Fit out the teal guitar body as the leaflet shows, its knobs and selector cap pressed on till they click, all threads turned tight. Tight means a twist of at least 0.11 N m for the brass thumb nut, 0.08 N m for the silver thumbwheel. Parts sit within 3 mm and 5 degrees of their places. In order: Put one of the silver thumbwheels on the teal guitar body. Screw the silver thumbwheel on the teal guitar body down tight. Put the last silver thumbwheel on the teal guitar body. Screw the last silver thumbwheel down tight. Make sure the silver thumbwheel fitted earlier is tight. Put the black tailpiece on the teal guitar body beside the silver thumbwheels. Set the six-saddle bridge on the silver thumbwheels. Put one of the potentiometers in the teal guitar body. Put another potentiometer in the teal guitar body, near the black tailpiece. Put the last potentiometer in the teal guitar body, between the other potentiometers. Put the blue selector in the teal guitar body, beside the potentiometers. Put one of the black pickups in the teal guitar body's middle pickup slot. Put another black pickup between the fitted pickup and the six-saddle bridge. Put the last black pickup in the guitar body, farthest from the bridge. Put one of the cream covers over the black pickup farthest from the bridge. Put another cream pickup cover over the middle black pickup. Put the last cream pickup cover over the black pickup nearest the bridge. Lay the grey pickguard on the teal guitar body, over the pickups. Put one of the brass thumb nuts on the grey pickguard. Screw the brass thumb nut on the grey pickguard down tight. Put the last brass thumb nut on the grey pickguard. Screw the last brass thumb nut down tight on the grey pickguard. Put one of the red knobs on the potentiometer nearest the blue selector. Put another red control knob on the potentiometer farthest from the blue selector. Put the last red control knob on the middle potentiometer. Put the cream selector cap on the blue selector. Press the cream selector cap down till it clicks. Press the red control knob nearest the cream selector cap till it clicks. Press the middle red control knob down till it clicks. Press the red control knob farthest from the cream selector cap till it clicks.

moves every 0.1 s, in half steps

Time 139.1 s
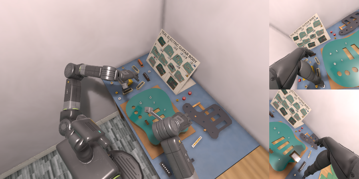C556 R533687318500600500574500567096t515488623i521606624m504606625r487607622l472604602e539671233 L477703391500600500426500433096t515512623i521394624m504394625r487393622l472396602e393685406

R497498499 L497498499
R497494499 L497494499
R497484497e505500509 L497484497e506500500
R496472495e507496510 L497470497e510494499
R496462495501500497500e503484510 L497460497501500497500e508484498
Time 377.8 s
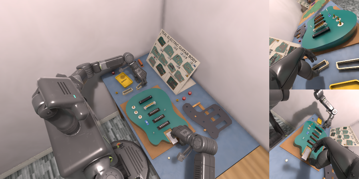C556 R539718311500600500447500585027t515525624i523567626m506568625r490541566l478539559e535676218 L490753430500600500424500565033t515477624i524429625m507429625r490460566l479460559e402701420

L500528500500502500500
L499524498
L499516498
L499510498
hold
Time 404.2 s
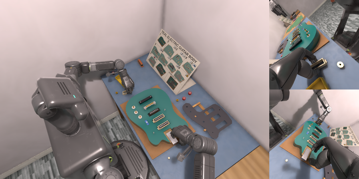C556 R539718311500600500447500585027t515525624i523567626m506568625r490541566l478539559e535676218 L465760417500600500451500587020t515472624i524438626m506436625r490460566l479461559e384694420

L499484498m500503499
L501466497t501490498m500504499r500500497
L506448492r500500497l501500498
L515438481l501500498
L532436462501500497500
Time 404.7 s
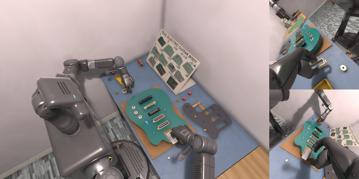C556 R539718311500600500447500585027t515525624i523567626m506568625r490541566l478539559e535676218 L466750415500600500451500587019t515471624i524437626m506436625r490460561l479461555e384691422

L549442444r500500497l500500498
L566454429501500497500
L575464418501500497500
L578472414501498496500r500499498l500499498
L579480412503498495500
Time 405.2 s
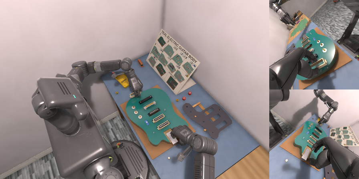C556 R539718311500600500447500585027t515525624i523567626m506568625r490541566l478539559e535676218 L482740399502600502451500587019t515471624i524437626m506436625r490460559l479461553e397698421

L579486412503500495500
L579490412501500496500
L575494418501500496500r500499499l500499499
L566500424
L554504439501498496500
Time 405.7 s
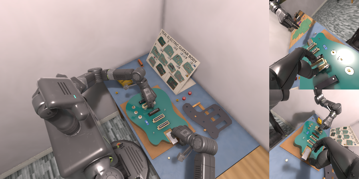C556 R539718311500600500447500585027t515525624i523567626m506568625r490541566l478539559e535676218 L504738374506600503451500587019t515471624i524437626m506436625r490459557l478459551e421707414

L541506451t502491498r499498499
L526510469501500497500
L514510483
L504506492
hold
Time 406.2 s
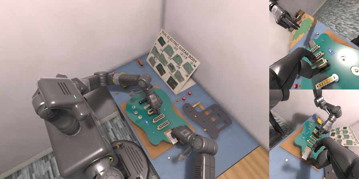C556 R539718310500600500447500585027t515525624i523567626m506568625r490541566l478539559e535676218 L512740366507600504450500587019t515472624i524437626m506437625r490457556l478459551e428710410

hold
hold
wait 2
L497498503
L495498504
hold
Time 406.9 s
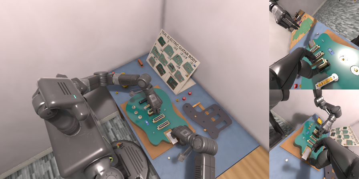C556 R539718310500600500447500585027t515525624i523567626m506568625r490541566l478539559e535676218 L511740366507600504450500587019t516472624i524437626m506437625r490457556l478459551e428710410

hold
hold
L500504500503498501500
L500510500503494501500
L498510501
L498508501
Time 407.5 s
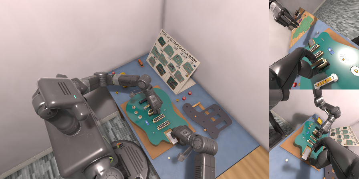C556 R539718310500600500447500585027t515525624i523567626m506568625r490541566l478539559e535676218 L512742366506600506448499585019t516472624i524437626m506437625r490457556l478459551e427710410

L498506501
L497506499
L498508501
L498508501
L500510500501500502500
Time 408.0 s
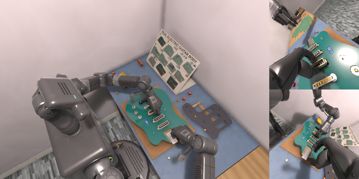C556 R539718310500600500447500585027t515525624i523567626m506568625r490541566l478539559e535676218 L512744367506600506448499585019t516472624i524437626m506437625r490457556l478459551e427711409

L501512502499500503500
L501510502497500503500
L498508501497500505500
L500510500497500505500
L500510500497500505500
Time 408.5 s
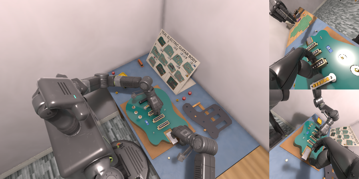C556 R539718310500600500447500585027t515525624i523567626m506568625r490541566l478539559e535676218 L512748367502600503448498585019t516472624i524437626m506437625r490457556l478459551e428712408

L501510502497500505500
L501506502497500505500
L498504501497500503500
hold
hold
Lt500493498i500504499m500502499
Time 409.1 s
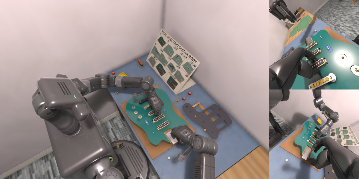C556 R539718310500600500447500585027t515525624i523567626m506568625r490541566l478539559e535676218 L512750367499600501448498585019t516472624i524438626m506437625r490457556l478459551e429712408

Lt500498500i500501500m500501500
L498498501t500501500i500499500m500499500
Lt500501500i500498500
Lt500501500i500498500m500498500
Lt500502500i500497500m500497500
Lt500505500i500493500m500495500r500501501l500501501
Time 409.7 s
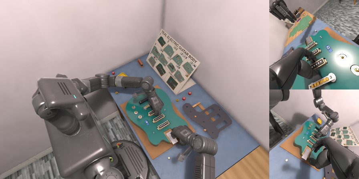C556 R539718310500600500447500585027t515525624i523567626m506568625r490541566l478539559e535676218 L512750367499600501448498585023t515474625i524436626m506435625r490457556l478459551e429712408

Lt500503500i500492500r500501502l501502503
Lt500501500r500502506l501502505
Li500496499r500501504
hold
Li500501500r500502503l500500502
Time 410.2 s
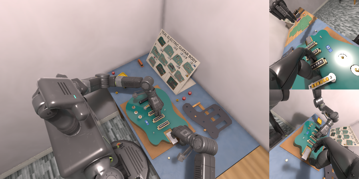C556 R539718310500600500447500585027t515525624i523567626m506568625r490541566l478539559e535676218 L512750367499600501448498585032t515476625i524427625m506430625r490459561l479461556e429712408

Li500503501r500502503
L496496501r500501503l500500502
Li500502500r500500502
L498492501l500500502
L497488499r500499501
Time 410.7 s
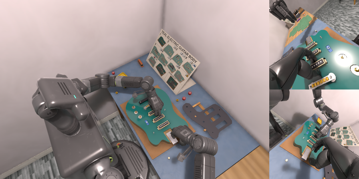C556 R539718310500600500447500585027t515525624i523567626m506568625r490541566l478539559e535676218 L512749367499600501448498585031t515476625i524430626m506430625r490461564l478461558e429712408

L499482498500498500500r500499501
L504476499500492500500r500499501l501500501
L519472494500478500500
L530472490501466502500
L535478491501464502500
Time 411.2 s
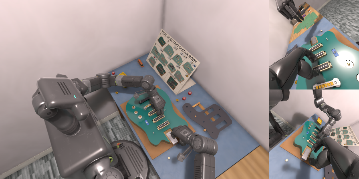C556 R539718311500600500447500585027t515525624i523567626m506568625r490541566l478539559e535676218 L516743366498600501436498577031t515476625i524430626m506430625r490460566l479461560e432711407

L529488493500468500500
L516494497500480500500
hold
L498498501
L496500499499500498500
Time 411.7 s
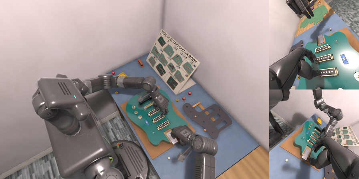C556 R539718310500600500447500585027t515525624i523567626m506568625r490541566l478539559e535676218 L521742365497600501425497566031t515476625i524430626m506430625r490460566l479461560e434712406

hold
L498498501
hold
Lt500504500i500495501m500498500r500500501
Lt500514502i499483503m500488502r500502512l500501504
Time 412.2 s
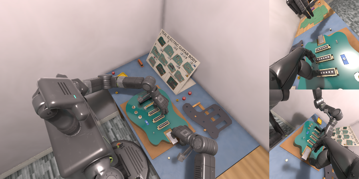C556 R539718310500600500447500585027t515525624i523567626m506568625r490541566l478539559e535676218 L521742365498600501425498566034t515478625i524428626m507429625r490460567l479461560e434712406

Lt500527501i498471501m499476502r498491538l501500525
Lt500531498i497472497m498471500r496459554l497477546
Lt500523496i498481496m498474498r496436542l491443541
Lr497443518l492441521
Lm499493499r502472501l496459498
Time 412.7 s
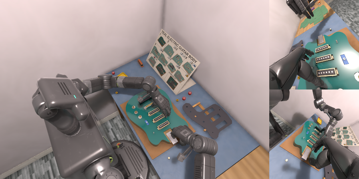C556 R539718310500600500447500585027t515525624i523567626m506568625r490541566l478539559e535676218 L521742365498600501425498566096t515512623i521396625m505394625r486400623l471408608e434712406

Lr502488498l500482493
hold
Ll500493496
Lt501495501i500498499m500505500r499496499l499504502
Lr498496499l499504502
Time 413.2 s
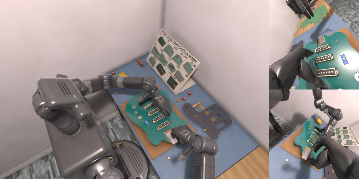C556 R539718310500600500447500585027t515525624i523567626m506568625r490541566l478539559e535676218 L521742365498600501425498566096t515512623i521395624m504394625r488393621l472399604e434712405

Lt501495501r498496499l499504502
Lt501495501i500498499m500505500r499496498l499504502
Li500498499r499496498l499504502
Lm500504500r500496498l499504502
Lt501498500i500498499m500503500r500496498l499504502
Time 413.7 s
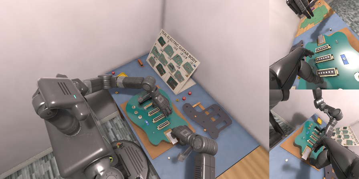C556 R539718310500600500447500585027t515525624i523567626m506568625r490541566l478539559e535676218 L521742365498600501425498566089t516504624i521398625m504402625r486387619l471408608e434712405

Li500498499r500496498l499504501
Lr500496498l499504501
Li500498499r499496498l499504501
Li500498499r499496498l499504501
Lr499496498
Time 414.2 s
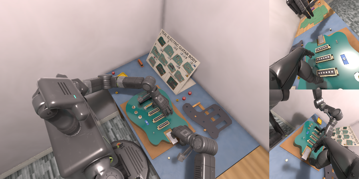C556 R539718310500600500447500585027t515525624i523567626m506568625r490541566l478539559e535676218 L521742365498600501425498566085t517503624i521401626m504404625r485381616l470418611e434712406

Li500498499r500496498l498500500
L502498499500496500500r500496498l498499500
L512498498500486500500i500498499r500496498l498499500
L524496497498474501500i500498500r500496498l498499500
L538498494499462503500r500496498l499501500
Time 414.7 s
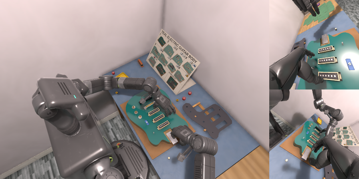C556 R539718310500600500447500585027t515525624i523567626m506568625r490541566l478539559e535676218 L525742364497600499417498555084t517503624i521403627m504404625r485374612l468419612e436712404

L553500494499452503500r500496497l499501500
L565502492498442501500i500498499r500496497l499502500
L576506495500434500500r500496497l500504501
L584508499500432500500i500498499
L590510501498432501500l501504500
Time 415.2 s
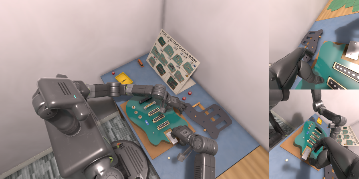C556 R539718310500600500447500585027t515525624i523567626m506568625r490541566l478539559e535676218 L545744363496600496400496501086t517503624i521400626m504404625r485368609l467424612e448715392

L596512505498434501500i501498499r500499499l499500500
L593514510499440498500l499499500e577468438
L593514515499448498500l500502500e578446456
L582512520499460498500i500501500l501500500e575432472
L568512522499472498500i500502500l500499500e564430477
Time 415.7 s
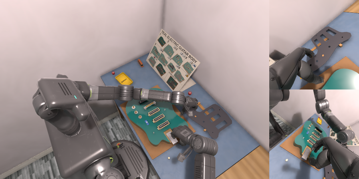C556 R539718310500600500447500585027t515525624i523567626m506568625r490541566l478539559e535676218 L567748365498600492409495458086t517503624i522399625m504404625r485368608l467426613e469704378

L551510522501482497500l501500500e552440477
L533510519i500502500l499500500e535458478
L518506511499496498500i500503500l499499500e520474483
Ll499499500
L499498503
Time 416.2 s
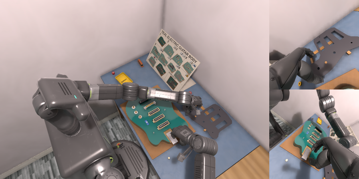C556 R539718310500600500447500585027t515525624i523567626m506568625r490541566l478539559e535676218 L576751368499600492413495450084t517503624i521404625m504404625r485368608l466424612e477694374

L497498503502500499500l500499500
Li500501500
hold
L496502499r499498499l501500500
L496512499l500501500
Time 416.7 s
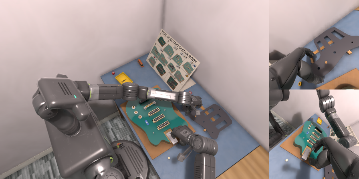C556 R539718310500600500447500585027t515525624i523567626m506568625r490541566l478539559e535676218 L576751369499600493413496450084t517503624i521405625m504404625r484366607l466423612e477694373

L496520499e505496496
L496522499r500498499l500501500
L497522503l501502500
L496522501l502503500
L496520501e506494492
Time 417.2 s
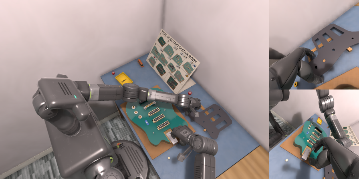C556 R539718310500600500447500585027t515525624i523567626m506568625r490541566l478539559e535676218 L576758369499600493413496450084t517503624i521405625m504404625r484364606l468426612e477694372

L496518499l501503500e506492494
L498512501l501503500e506492492
L496508501l501503500e506496494
Ll501502500e505498496
hold
L496500499
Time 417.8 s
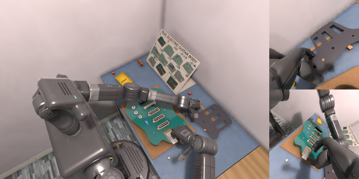C556 R539718310500600500447500585027t515525624i523567626m506568625r490541566l478539559e535676218 L576761369499600493413496450084t517503624i521405625m504404625r484364606l469430612e478693371

L497500499500500500500
hold
hold
Lt502486500i500512501m500511500l502495499
Lt502482501l501499499
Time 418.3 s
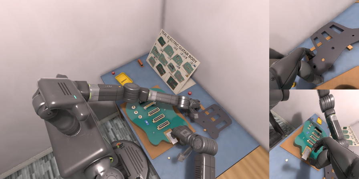C556 R539718310500600500447500585027t515525624i523567626m506568625r490541566l478539559e535676218 L576761369499600494413496450083t517503624i521405625m504404625r484364606l469430612e478693370

Lt502484500i500512501m500511500l500501500
L496498501t502481499i500512500m500510500
Lt501478498m500510499l500502500
hold
Ll500499500
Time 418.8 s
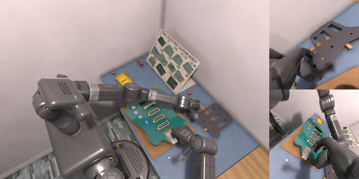C556 R539718310500600500447500585027t515525624i523567626m506568625r490541566l478539559e535676218 L576761369499600494413496450064t520493625i522413626m504415626r484364606l469429612e478693371

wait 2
Lt499479499l501504499
hold
Lm500507499
Ll500501500
Lt498479498
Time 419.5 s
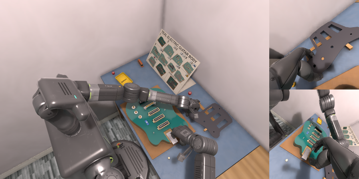C556 R539718310500600500447500585027t515525624i523567626m506568625r490541566l478539559e535676218 L576761369499600493413496450064t520493625i522413626m504415626r484364606l470432611e478693371

hold
hold
hold
hold
L498484501e501492510
L496470499e500486525
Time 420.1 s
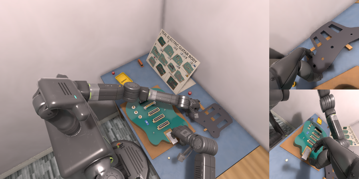C556 R539718310500600500447500585027t515525624i523567626m506568625r490541566l478539559e535676218 L576760369499600493413496450064t519493625i522413626m504415626r484364606l470432611e478693371

L490456501e495484544
L478448503e489482558
L458446501500500500500
L439446499l500501500
L422456500500502500500l500502500
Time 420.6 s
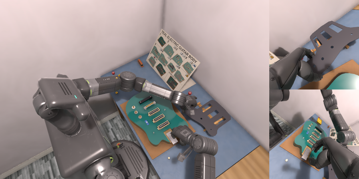C556 R539718310500600500447500585027t515525624i523567626m506568625r490541566l478539559e535676218 L568748368499600494413496450064t519493625i522413626m504415626r484364606l470432611e473690388

L414464500501502502500
L409474497l501503499
R498498501 L409478497
L407482498501502502500
L408484500
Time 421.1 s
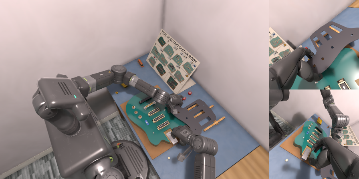C556 R539718310500600500447500585027t515525624i523567626m506568625r490541566l478539559e535676218 L542741368498600495413496451064t519493625i522413626m504415626r484364606l470435610e458693404

L408486500
L407488498501500502500
L407490498503502501500
L407494498
L408494500e446500530
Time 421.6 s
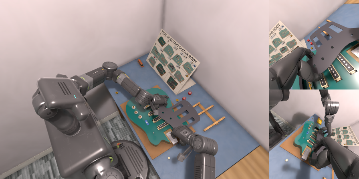C556 R539718310500600500447500585027t515525624i523567626m506568625r490541566l478539559e535676218 L517739367497600497412496452064t519493625i522413626m504415626r484364606l470435610e443695414

L408496500501500502500e446498530
L408496500501502502500e445498524
L407498498501502502500e443500520
L411500499e445500518
L418504499503502501500e448502514
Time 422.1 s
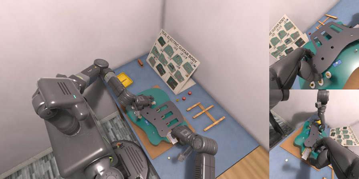C556 R539718311500600500447500585027t515525624i523567626m506568625r490541566l478539559e535676218 L493739367496600498412495453064t519493625i522413626m504415626r484364606l470435610e428695421

L430504499e453500511
L445506499e463500508
L464508499
L479510498
L491506499
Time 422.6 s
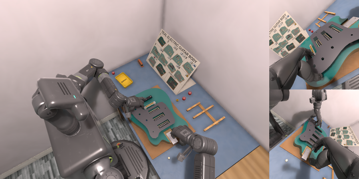C556 R539718311500600500447500585027t515525624i523567626m506568625r490541566l478539559e535676218 L482742367495600499412495453064t519493625i522413626m504415626r484364606l470435610e419696422

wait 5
L500498500
hold
hold
hold
L500498500497498499500
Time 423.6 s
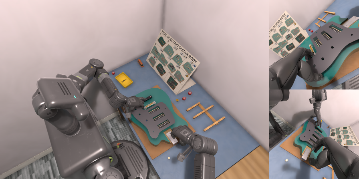C556 R539718311500600500447500585027t515525624i523567626m506568625r490541566l478539559e535676218 L483742367495600499412495453064t519493625i522413626m504415626r484364606l470435610e419696422

L500500500497496497500
hold
L498506501497498499500
L498512501
L498512501
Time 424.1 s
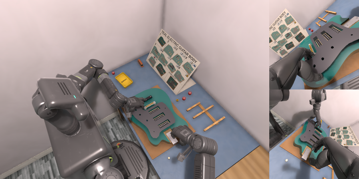C556 R539718311500600500447500585027t515525624i523567626m506568625r490541566l478539559e535676218 L483744367496600497413495451064t519493625i522413626m504415626r484364606l470435610e418696422

L498510501
L498508501
L498508501
L498506501
L498506501l500501500
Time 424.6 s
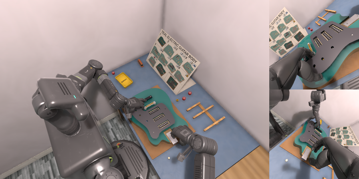C556 R539718311500600500447500585027t515525624i523567626m506568625r490541566l478539559e535676218 L483746367496600497413495452064t518493625i522413626m504415626r484364606l470435610e417697422

L500506500l500502500
L500506500
L499506498l501502499
L497506499
L498504501
